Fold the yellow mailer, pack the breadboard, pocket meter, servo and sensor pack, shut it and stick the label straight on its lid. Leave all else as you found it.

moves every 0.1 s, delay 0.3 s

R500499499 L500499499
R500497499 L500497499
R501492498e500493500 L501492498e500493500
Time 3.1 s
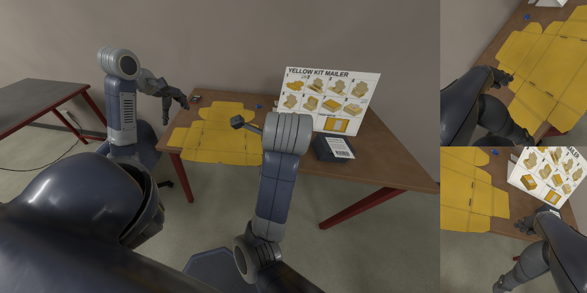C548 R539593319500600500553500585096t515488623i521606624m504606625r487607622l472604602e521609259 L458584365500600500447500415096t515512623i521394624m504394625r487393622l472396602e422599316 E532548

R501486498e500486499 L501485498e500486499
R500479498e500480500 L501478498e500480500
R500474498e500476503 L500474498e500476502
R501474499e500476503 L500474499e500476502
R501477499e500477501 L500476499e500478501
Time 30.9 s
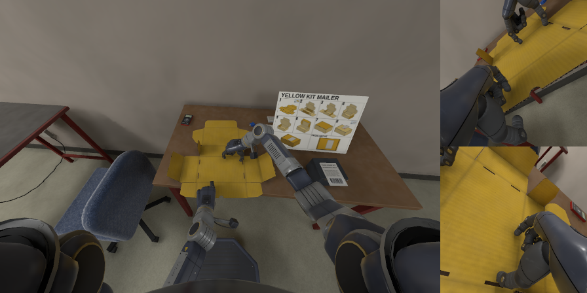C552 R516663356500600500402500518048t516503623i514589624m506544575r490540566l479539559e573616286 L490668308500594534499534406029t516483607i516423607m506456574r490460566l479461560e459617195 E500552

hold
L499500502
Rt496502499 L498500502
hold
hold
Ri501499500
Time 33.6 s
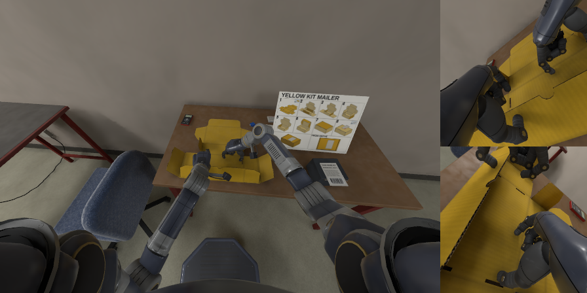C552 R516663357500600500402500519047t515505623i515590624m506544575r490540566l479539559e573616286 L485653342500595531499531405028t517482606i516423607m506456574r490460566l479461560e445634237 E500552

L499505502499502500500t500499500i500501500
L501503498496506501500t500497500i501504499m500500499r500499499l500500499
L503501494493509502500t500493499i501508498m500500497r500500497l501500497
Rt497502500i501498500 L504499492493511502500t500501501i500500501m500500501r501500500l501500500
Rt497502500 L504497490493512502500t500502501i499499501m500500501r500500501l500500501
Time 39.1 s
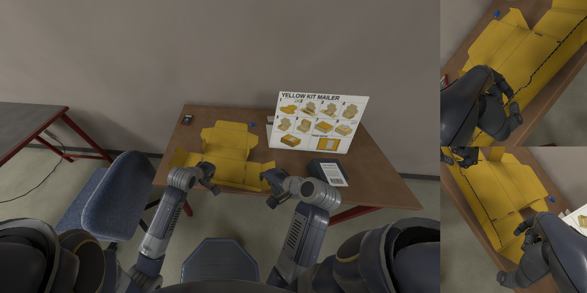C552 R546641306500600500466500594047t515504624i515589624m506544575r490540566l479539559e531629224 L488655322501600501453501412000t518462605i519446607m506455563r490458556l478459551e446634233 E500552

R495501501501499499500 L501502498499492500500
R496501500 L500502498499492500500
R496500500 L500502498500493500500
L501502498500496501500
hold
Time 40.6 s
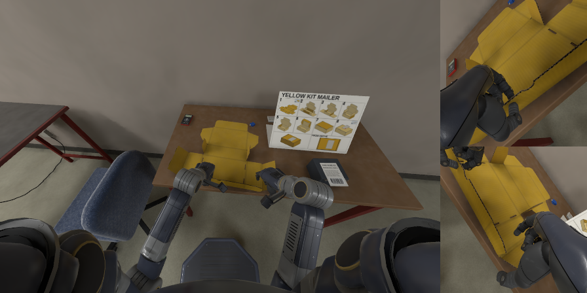C552 R543641307501600500465500594047t515504624i515589624m506544575r490540566l479539559e535629221 L488655322501600501470501404000t518462605i519447607m506455563r490458556l478459551e446634233 E500552

R494501483500508500500e491488471 L500502499499505501500
R490505470500513500500e481473446 L500502498499511501500
R491516471500510500500e488468443 L500502498499513500500
R496527481500503500500e497475459 L500503498500513500500
R502526496500497500500e502492486 L500503499
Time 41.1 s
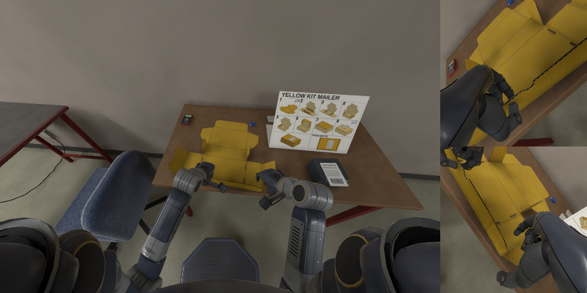C552 R542641304500600500470500595047t515504624i515589624m506544575r490540566l479539559e537628215 L488655322500600501468501405000t518462605i519447607m506455563r490458556l478459551e446634233 E500552

R506518508500495500500 L500503499499503501500
R506508515500495500500
R505502517500496500500 Li504517487r500499499l500499500
R506500517500496500500 L500503498499501500500
R506500516500496500500 L500503498
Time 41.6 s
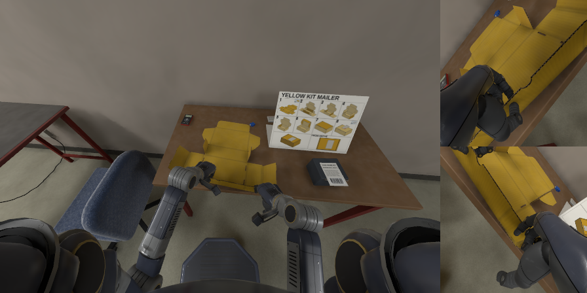C552 R541652298500600500475500597047t515504624i515589624m506544575r490540566l479539559e535620200 L488655322500600501453501411000t518462605i519447607m506455563r490458556l478459551e446634234 E500552

R506499516500496500500
R505499515500497500500
R503500509500498500500i500502499 L500506498
L500508498
hold
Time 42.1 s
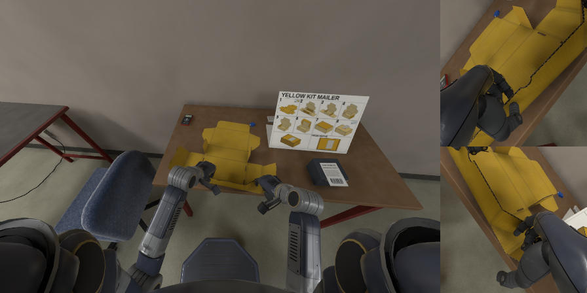C552 R544653306500600500467500594047t515504624i515588624m506544575r490540566l479539559e541628212 L488655322500600501453501412000t518462605i519447607m506455563r490457556l478458551e446634234 E500552

Ri499502500
hold
hold
hold
hold
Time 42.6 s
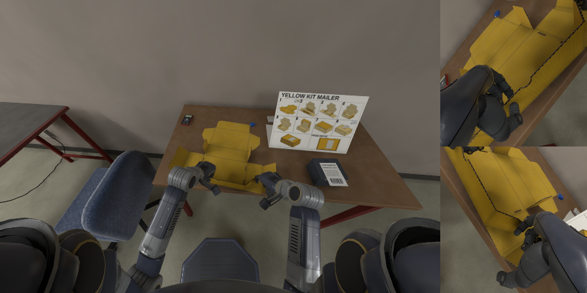C552 R545653309500600500465500594047t515504624i515590624m506544575r490540566l479539559e542629216 L488655322501600501453502412000t519463605i519447607m506455563r490457556l478458551e446634234 E500552

R499500501
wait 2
Ri501500500
hold
R498501502500500501500
R488502510502498506500
R477503517503496511500
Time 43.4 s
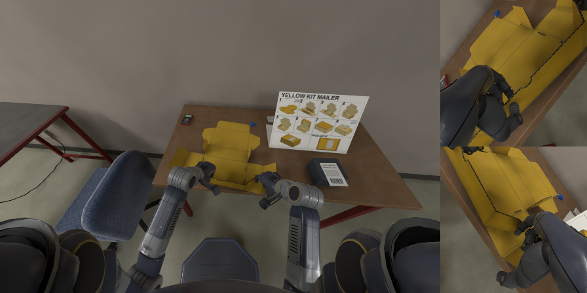C552 R545653309500600500465500594047t515504624i515590624m506544575r490540566l479539559e542629216 L488655322501600501453501412000t519463605i519447607m506455563r490457556l478458551e446634234 E500552

R470502517502497509500
R467501511
R465500501
R467499493t500502498i500497496
R474499493t500505493i500495493
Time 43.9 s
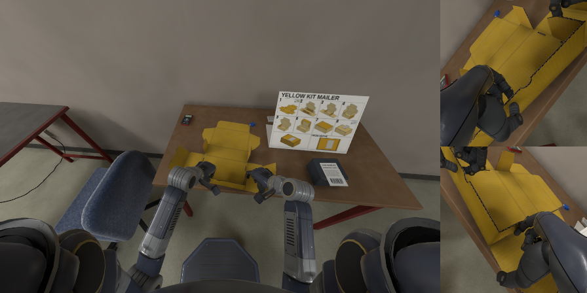C552 R534654316488599503462493592047t515504624i515589624m506544575r490540566l479539559e544630219 L488655322501600501453501412000t519463605i519447606m506455563r490457556l478458551e446634234 E500552

R482499497t500507490i501492487
R486499500t500511486i501491488
R487501501t500506498i500496499m500500499r500500499
R491504505t500512499i501490501m500500497r500500497l500500498
R496506508t500512500i501488499m500500497
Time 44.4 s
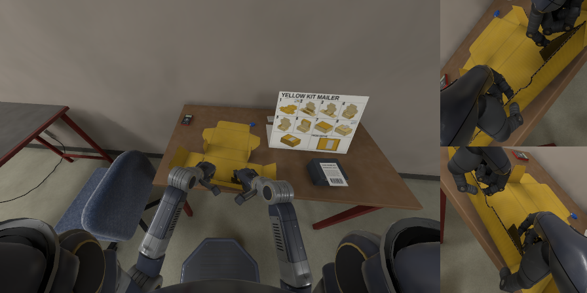C552 R520653314488599503463493592036t516511615i516580613m506544574r490540566l479539559e547630217 L488655322501600501453501412000t519463605i519447606m506455563r490457556l478458551e447634234 E500552

R500506506t501517496i502484495m500500497r500500497l501500497
R501504504t502517492i503483490m500500497r500500497l501501498
Rt503516487i504485488m500500497r500500497l501501498
Rt502511490i502493494m500500497r500500497l500500498
Rt500513490i501493495m500500497r500500497l500500498
